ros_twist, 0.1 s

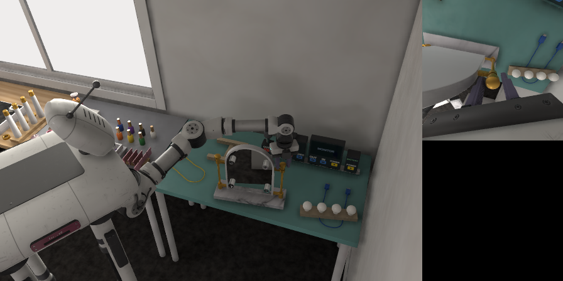R 875 -158 234, 0 0 -100, 89 -45 0, 37. Base. Camera 17 -985 1415, 40 64 -66, 81 -58 -8

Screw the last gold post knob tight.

twist: {linear: {x: -0.003, y: -0.003, z: 0.003}, angular: {x: 0.01, y: 0.00, z: 2.22}}
gripper: {position: 0.036}
cmd_vel: {linear: {x: 0.000, y: 0.000}, angular: {z: 0.00}}
